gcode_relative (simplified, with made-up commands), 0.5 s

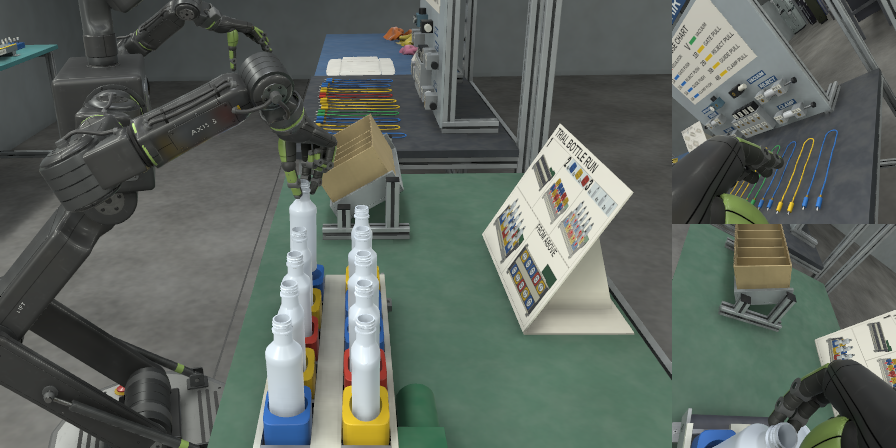R 347 -466 265, -1 0 -100, 70 71 -1, 15, tips 14 32 124, 23 62 125, 6 61 125, -10 43 56, -22 42 51. L 373 413 337, 30 11 -95, -89 -32 -31, 96, tips 15 12 123, 21 -106 124, 4 -106 125, -13 -107 122, -28 -104 102. Base. Camera 158 -1523 654, 21 90 -39, 97 -23 -2

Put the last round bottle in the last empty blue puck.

T1 G91 G1 X0.5 Y3.0 Z-12.3 A0.9 B-1.8 C-0.5 S0.4
T2 G91 G1 X0.3 Y0.1 Z-0.1
